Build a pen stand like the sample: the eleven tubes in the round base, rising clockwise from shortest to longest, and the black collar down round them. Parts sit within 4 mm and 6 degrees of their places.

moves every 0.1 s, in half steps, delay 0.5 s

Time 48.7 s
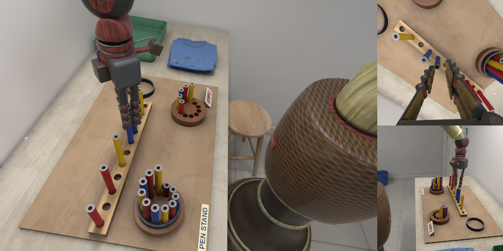C549 R472601346501600500558500418025e553464348

R502530503
R502538503
R501530502500500500484
R503518500
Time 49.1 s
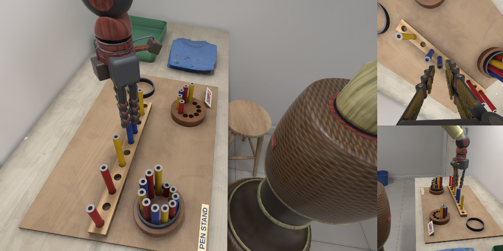C549 R472601347500600500558500418025e553465348

R504508502
hold
hold
hold
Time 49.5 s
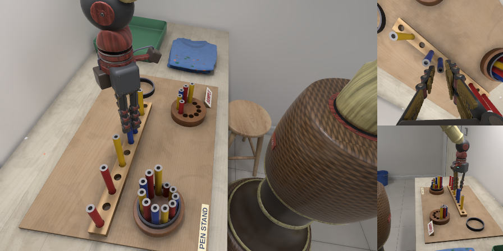C549 R472606347500600500558500418025e550467348

hold
hold
hold
R503484500
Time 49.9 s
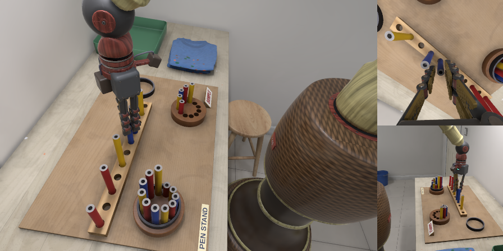C549 R472609347500600500558500418020e549469348

R503468500
R509450499500502500500
R519444496500506500500
R544450496500512500500
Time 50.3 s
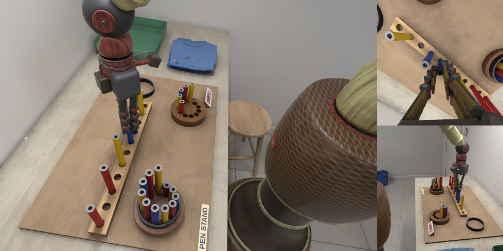C549 R472609347500600500558500418013e549469348

R570464502500520500500
R589480516500528500500
R593488532499534498500
R588498549499536498500
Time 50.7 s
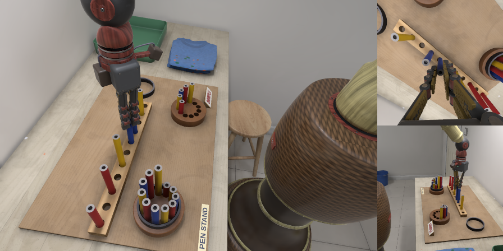C549 R473603347500600500557500418013e551466348

R576500557500538497500
R569502564500538497500
R563500566502538499500
R562502571502536499500
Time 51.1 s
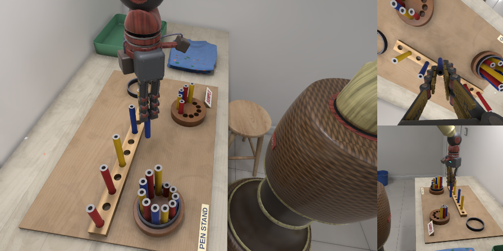C549 R487597348499600500543500410013e563457348

R561504577502536499500
R561506584500536500500
R561508587500532500500
R546508583502524499500
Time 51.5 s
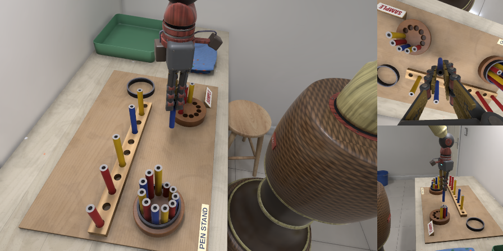C549 R502597360500600499517499402013e572452353

R527508574502516499500
R509506555
R501502536
R499498516
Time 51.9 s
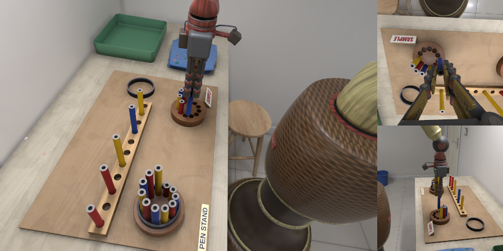C549 R515599375499600499492499400013e579449360

hold
hold
hold
R501498502
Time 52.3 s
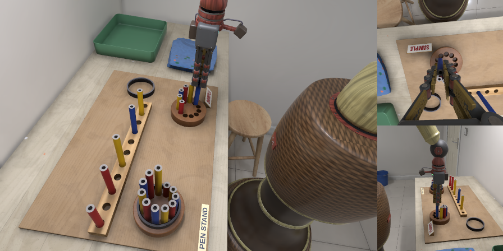C549 R520601389500600499482499402013e580450367

hold
R501498502
R501498502
hold
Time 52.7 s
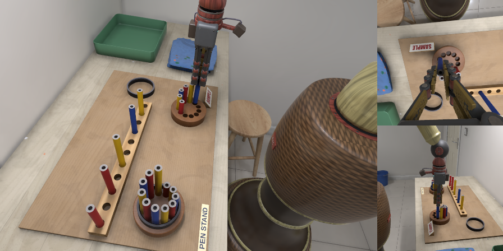C549 R520601390500600500482500402013e580450367

hold
hold
R501500502
R502502503
R502506503
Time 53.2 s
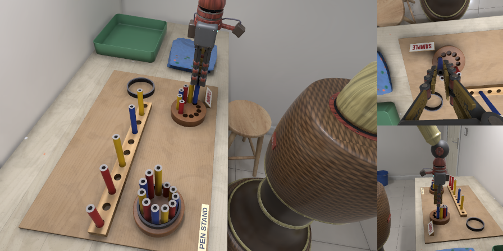C549 R519601390500600500482500402013e580450368

R501506502
R503508500
R503508500
R503510500
R503510500
R503510500
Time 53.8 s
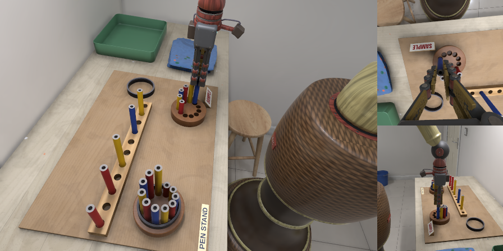C549 R519602391500600499482500402013e579451368

R503508500
R503508500
R503506500
R503504500
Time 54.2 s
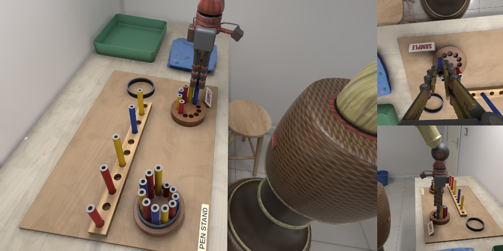C549 R519604391500600499482499402013e578452369

hold
hold
hold
hold
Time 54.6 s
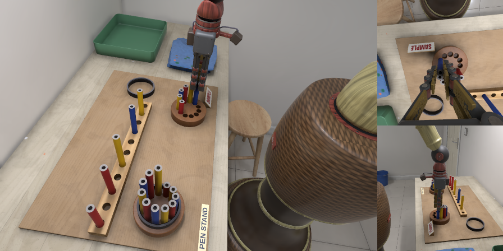C549 R519607391500600499482499402013e576453369

R502496499
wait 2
Re482492503
Re482492503
hold
R503498500500500500510
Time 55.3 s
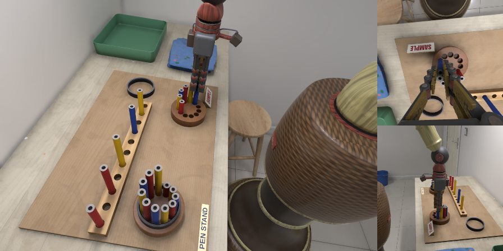C549 R519608390500600499482499402013e576453369

R503496500500500500508
hold
hold
R503498500
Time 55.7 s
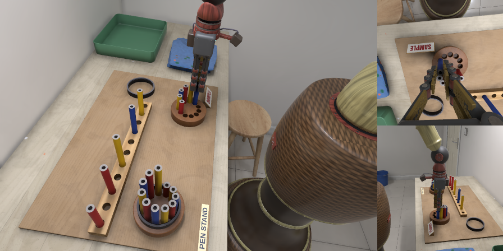C549 R519608390500600500482500402013e575453370

hold
hold
hold
R503490500500500500504
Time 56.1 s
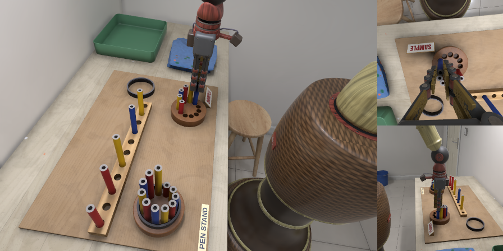C549 R519607390500600500482500402013e575452370

R503476500
R500454497
R497432492
R489428474500502500500
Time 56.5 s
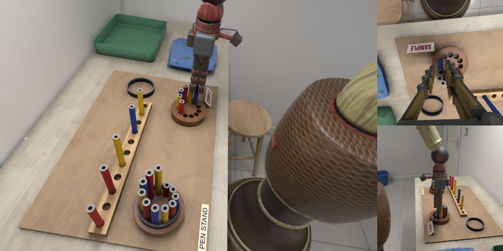C549 R519608390500600500482500402022e574452370

R475440447500504500500
R462460422500506500500
R452474407500510500500
R448486402499514498500
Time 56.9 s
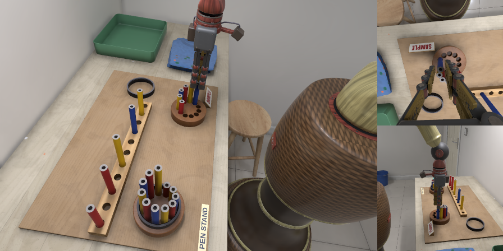C549 R519603390500600500482500402023e577450368

R450492401499516498500
R447494400498516501500
R449496399498516501500
R447496400498518501500
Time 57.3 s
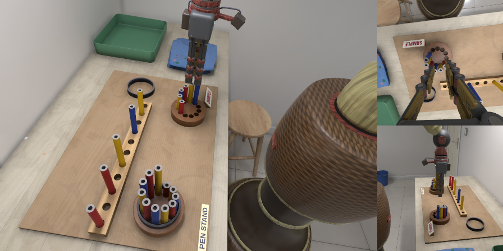C549 R513591378500600501479500402025e583446362

R448496402498520501500
R448496402497520502500
R448496402497520502500
R448498402498518501500
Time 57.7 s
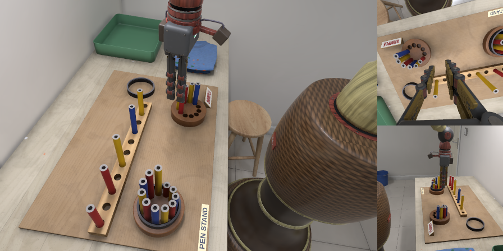C549 R503590360501600501470501405025e577447354

R447500400498518501500
R447506400498518501500
R448512402498516501500
R450520403498514501500
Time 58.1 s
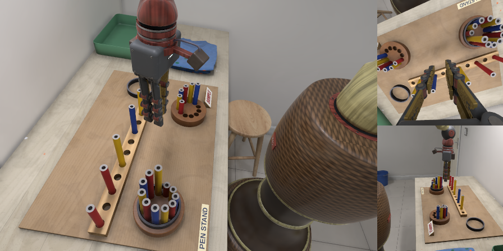C549 R492589340500600501457501410025e570451345

R452526407497512502500
R454530413497510502500
R459528424498506501500
R467522442498504501500
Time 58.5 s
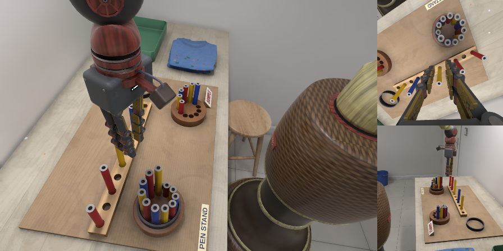C549 R479590317500600501444501417025e562457336

R479514463
R493506483
R499498496
R503496500
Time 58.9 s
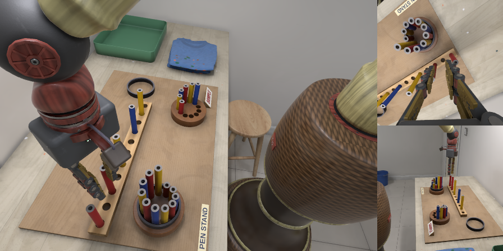C549 R469595300500600501439501421025e552467326

hold
hold
R501514502
R501528504
